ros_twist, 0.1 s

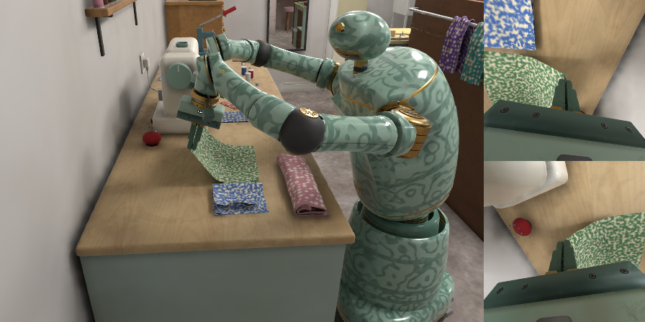R 669 -98 250, 29 2 -96, -96 7 -29, 2. L 687 133 249, 28 -9 -96, 96 -8 28, 2. Base. Camera 622 1092 686, -6 -89 -46, -100 7 0

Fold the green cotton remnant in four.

right_twist: {linear: {x: 0.000, y: 0.000, z: 0.000}, angular: {x: 0.00, y: 0.00, z: 0.00}}
right_gripper: {position: 0.000}
left_twist: {linear: {x: 0.003, y: -0.002, z: -0.004}, angular: {x: 0.00, y: 0.00, z: 0.00}}
left_gripper: {position: 0.000}
cmd_vel: {linear: {x: 0.000, y: 0.000}, angular: {z: 0.00}}
